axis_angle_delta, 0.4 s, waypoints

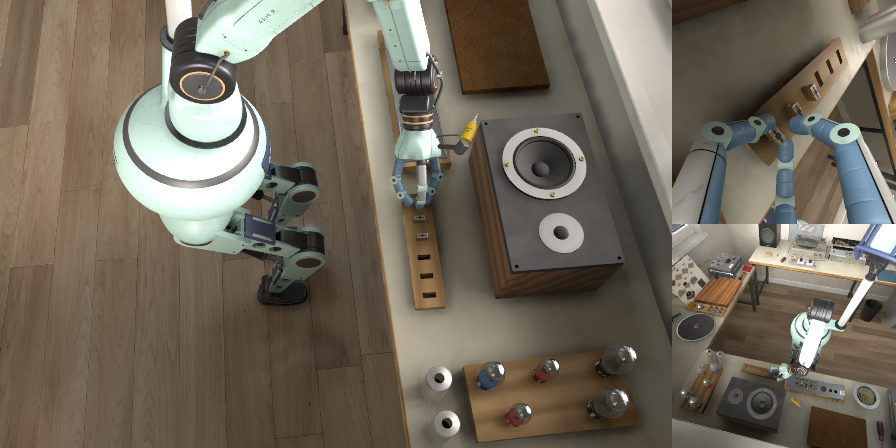R 346 -212 42, -4 -70 -71, -88 -31 36, 19, tips 0 -19 146, 12 7 144, -16 11 146. Base. Camera 135 -799 1202, 3 43 -90, 99 -11 -2

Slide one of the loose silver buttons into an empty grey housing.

position: 0.3 1.4 6.0; gripper: 0.4; thumb: 0.0 0.4 -0.1; index: 0.0 0.0 -0.1; middle: 0.3 -0.5 -0.2
base: 0.0 0.0 0.0
